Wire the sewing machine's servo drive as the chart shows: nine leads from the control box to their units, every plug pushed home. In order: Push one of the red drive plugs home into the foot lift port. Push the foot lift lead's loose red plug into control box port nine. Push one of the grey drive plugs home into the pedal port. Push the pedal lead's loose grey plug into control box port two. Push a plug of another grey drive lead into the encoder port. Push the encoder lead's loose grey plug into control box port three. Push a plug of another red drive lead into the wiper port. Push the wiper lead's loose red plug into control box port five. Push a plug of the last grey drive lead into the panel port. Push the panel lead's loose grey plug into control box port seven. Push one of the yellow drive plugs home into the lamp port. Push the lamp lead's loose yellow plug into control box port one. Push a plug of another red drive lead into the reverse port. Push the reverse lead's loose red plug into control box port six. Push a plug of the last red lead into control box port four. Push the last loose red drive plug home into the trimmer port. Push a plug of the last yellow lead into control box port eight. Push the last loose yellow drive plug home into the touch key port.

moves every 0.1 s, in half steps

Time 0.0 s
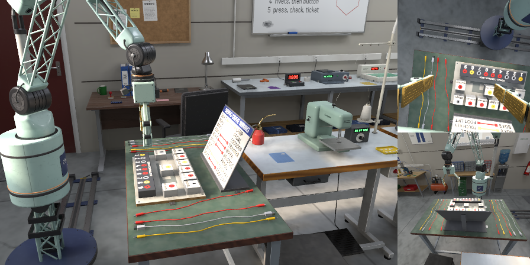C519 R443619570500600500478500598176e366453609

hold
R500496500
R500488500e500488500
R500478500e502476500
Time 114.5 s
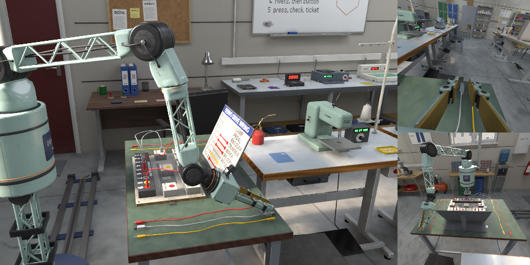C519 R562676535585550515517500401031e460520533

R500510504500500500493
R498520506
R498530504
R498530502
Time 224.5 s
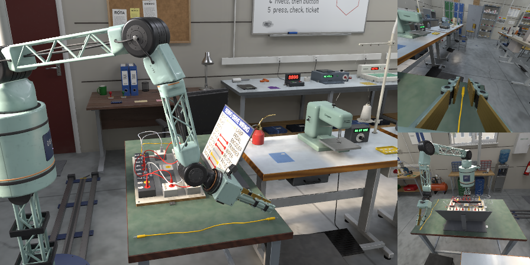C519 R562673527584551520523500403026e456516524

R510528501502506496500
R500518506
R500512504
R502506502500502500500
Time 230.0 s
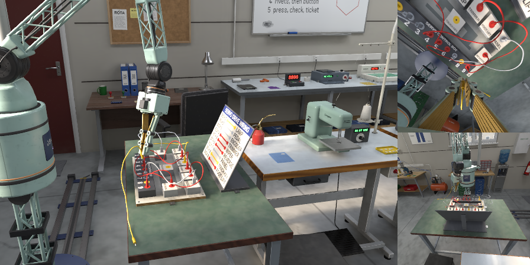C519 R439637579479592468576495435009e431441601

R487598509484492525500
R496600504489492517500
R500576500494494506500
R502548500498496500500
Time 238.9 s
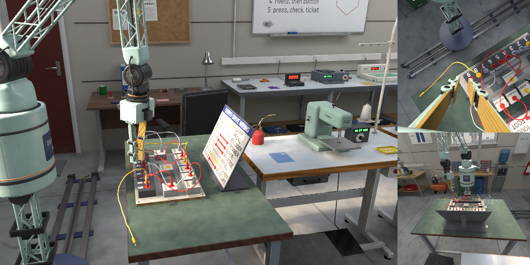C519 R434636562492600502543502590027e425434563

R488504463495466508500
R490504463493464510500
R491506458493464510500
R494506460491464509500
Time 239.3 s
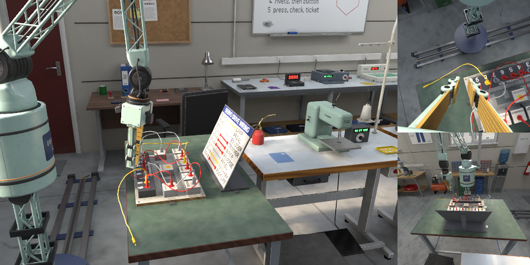C519 R431637553485599496517507598027e426436560

R494506460491464509500
R496508460489462511500
R498508460487464511500
R498508462485464513500
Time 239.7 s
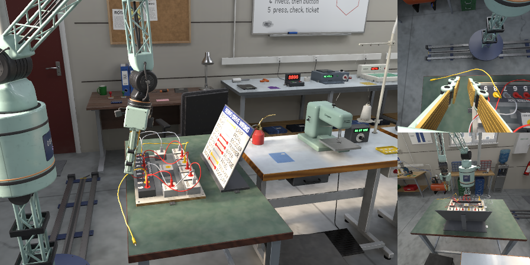C519 R430639545481597486493512599027e429440560

R496510464485464513500
R498512464483466511500
R498512464483466511500
R498512466483464511500
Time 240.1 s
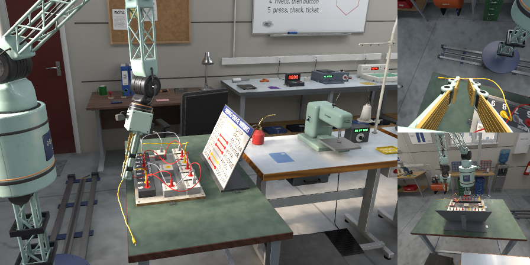C519 R429641536478593470464521591027e434445563

R498514466483464511500
R498514468483466511500
R498514468483466511500
R500516468483464511500
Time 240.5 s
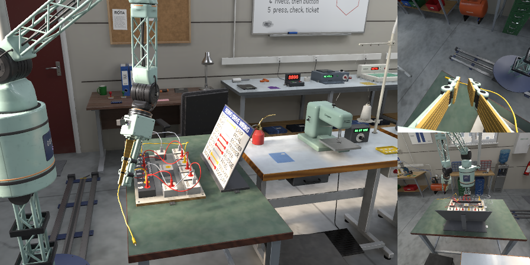C519 R429645528480587455440525576027e440452566

R498518468483464511500
R496518466483466511500
R496518466483466511500
R498516466483466511500
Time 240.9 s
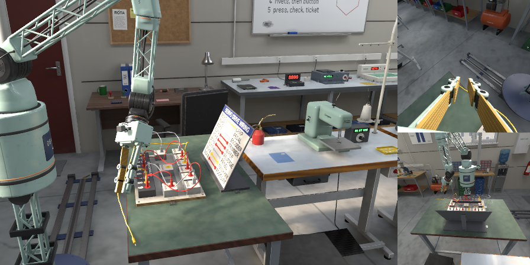C519 R428649521486580442421527555027e446462569

R498518466483466511500
R498520464483464511500
R498520466483464511500
R500520468483466511500
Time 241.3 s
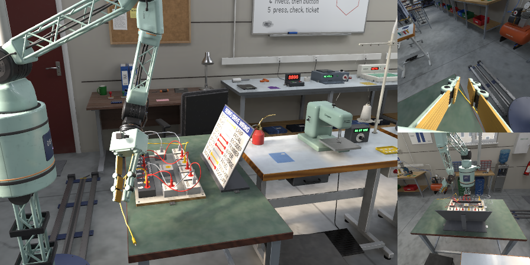C519 R428653513496573431408524530027e453474569

R502522470483466511500
R506524470483464511500
R508526471483464511500
R511528475483466511500
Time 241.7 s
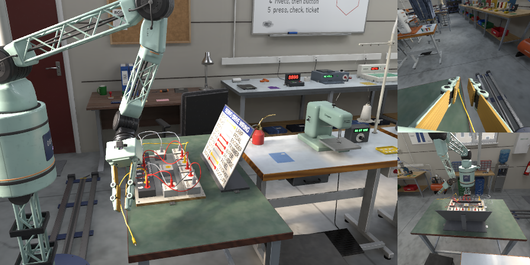C519 R430658506509565424402518504027e459489566

R515530477483466511500
R519532479481466511500
R521534481481466511500
R523540483481466509500
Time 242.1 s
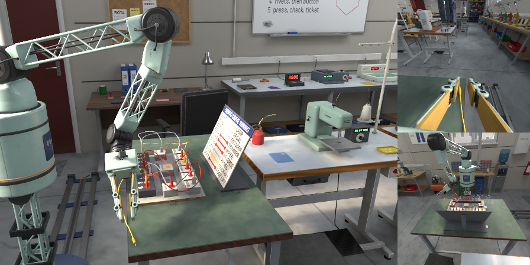C519 R435665502522557421403508478027e464508563

R521544483481468509500
R517546485484474507500
R511542487488482505500
R505528490
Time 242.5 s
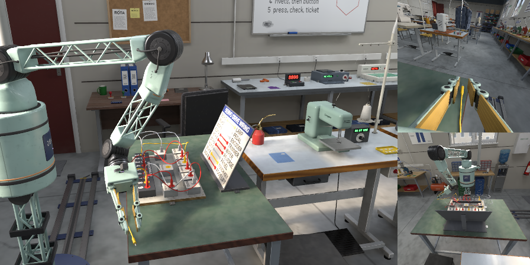C519 R438675499532551420407500463027e467527558

R502514496
R498504500498498500500
hold
R500500500500500500500
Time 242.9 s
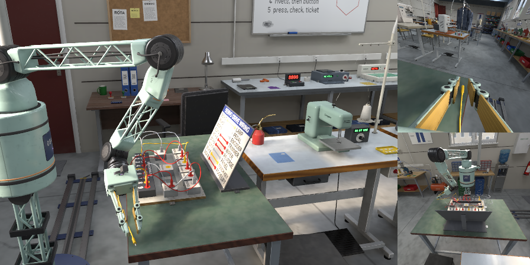C519 R439676499533550420408500462027e467531557

hold
hold
R500502500500500500493
R500510498
R500520498
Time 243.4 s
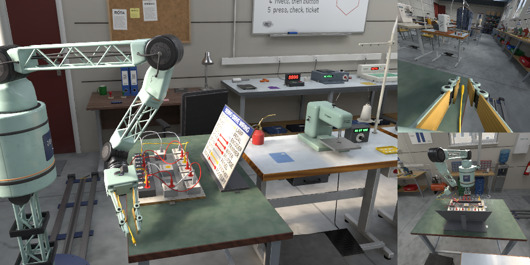C519 R438676499533550420408500462026e467531557

R500526500
R500528502
R500522500
R500510500
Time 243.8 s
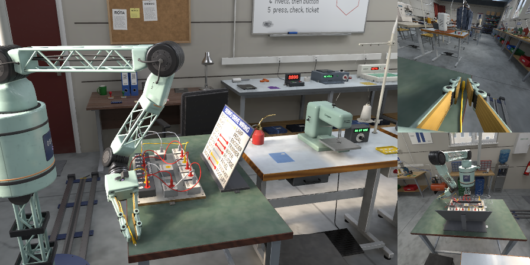C519 R439682499533549420407500462020e468537557

hold
R500502500
R500502500502500500490
R500502500502500500490
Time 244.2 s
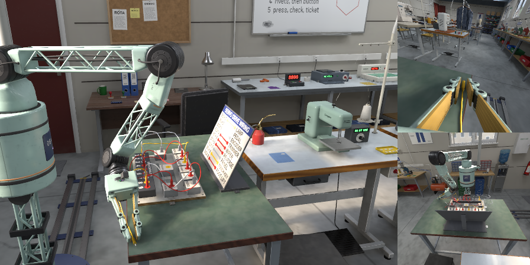C519 R439682499533550420408500462020e468537557

R500502500500500500490
R502502500500500500490
hold
hold
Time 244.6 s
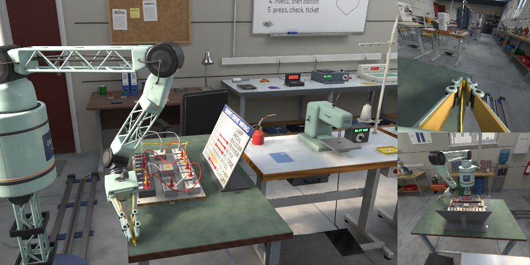C519 R439682499533550420407500462009e468537557

hold
hold
R500486502
R503468510504500502500
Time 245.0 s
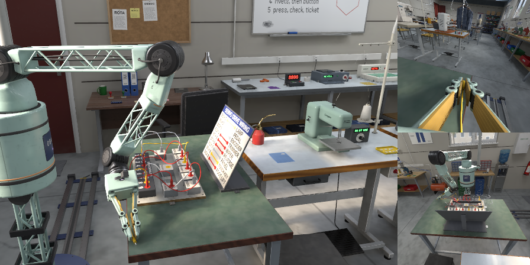C519 R439680499533550420408500462009e468536557

R506444530510500503500
R511430549516500503500
R514428563520502505500
R514434569522504507500
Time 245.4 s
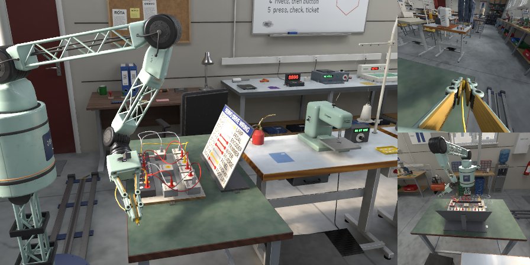C519 R441666510532560427408503462009e466513565

R515438575525504509500
R517442577527502508500
R517442579528502506500
R517444583531502508500
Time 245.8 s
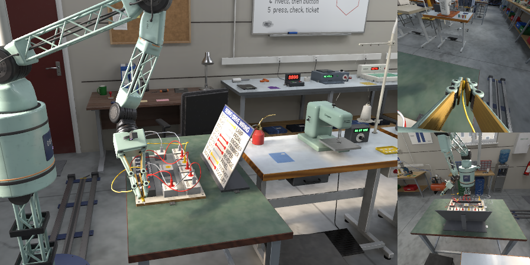C519 R444654527528573438407505464009e458483577

R519444587533502508500
R520444593535500508500
R520446595535500508500
R518448599537500508500
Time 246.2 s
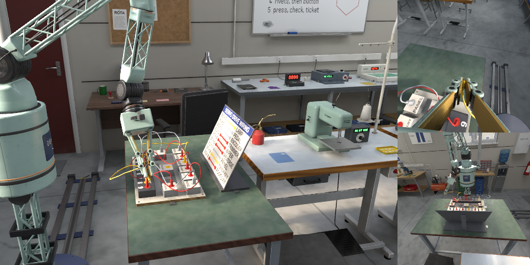C519 R448642547523586455406508466009e443455584

R520450603539502508500
R522454605539500510500
R523460607541500510500
R523468609541500510500
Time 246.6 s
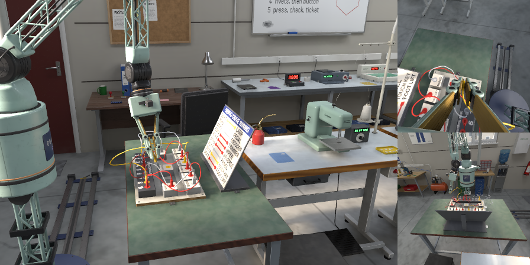C519 R452633569517596477405510470009e428436588

R523472609541502510500
R525480611543502509500
R525488613543500511500
R531492612543500511500
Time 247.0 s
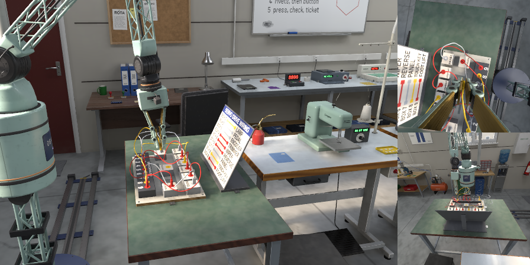C519 R455631592509600502404510474009e423431590

R531496610545500513500
R534504600545502513500
R525524585543502515500
R520548563543502515500
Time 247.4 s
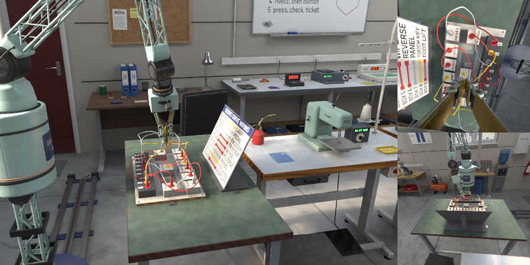C519 R459635612498596528403505477009e429437589

R513572543541502516500
R509592521535502514500
R504600508525502511500
R502586500516502503500
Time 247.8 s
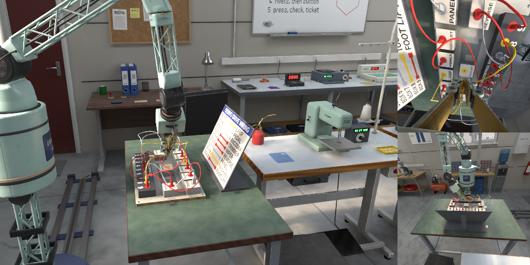C519 R461654617488588547403499477009e447461579

R500562498508502500500
R500538498
R500524498
R500514498
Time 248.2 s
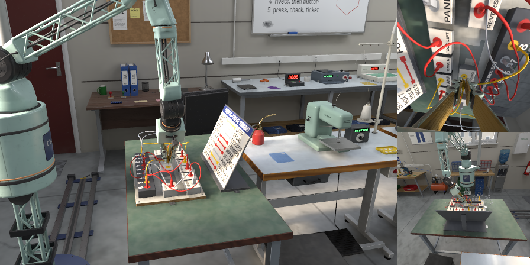C519 R461662617489586549402500478009e452472576

R500508500
hold
hold
hold
R500504500500500502500
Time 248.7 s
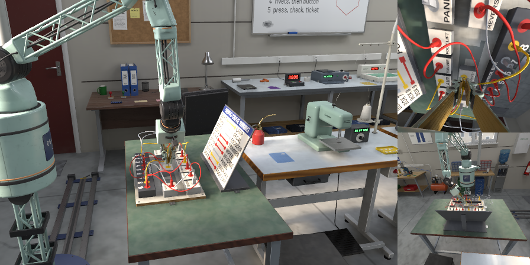C519 R461662617489587549402500478009e453472576

R500510502
R500512502
R500510500
R500512500500502500500
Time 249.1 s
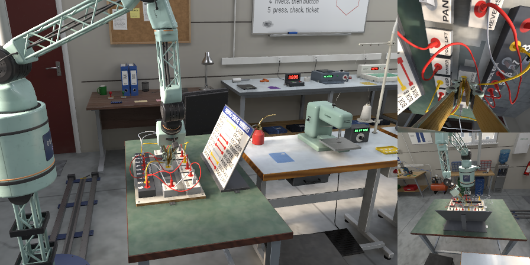C519 R461664617488587549402499478009e454474577

R500514500
R500516500
R500518500
R500518500
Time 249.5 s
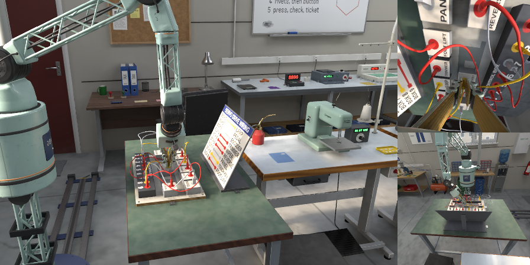C519 R461667617488586550402499479009e455477576

R500522500
R500522500498500500500
R500514500
R500504500
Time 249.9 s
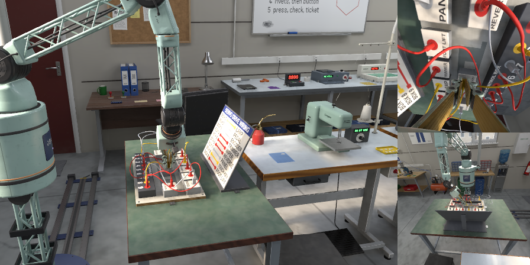C519 R461668617488585551402499478009e456479575

R500496500
R500494500
hold
hold
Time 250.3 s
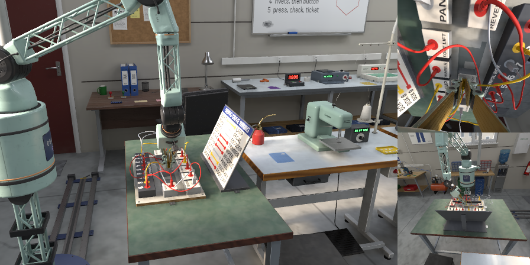C519 R461668617488587549402499479009e455478577

R500496500502500500510
hold
hold
hold
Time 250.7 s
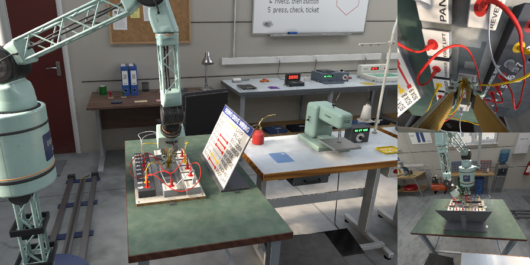C519 R461667617489586549402499479018e455477576

R500498498
hold
R502494496
R503482490
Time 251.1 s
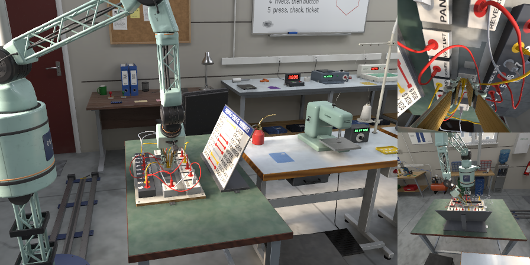C519 R461667617489586549402499479019e455477576

R505462480
R508440467
R508426459
R510420459500498502500
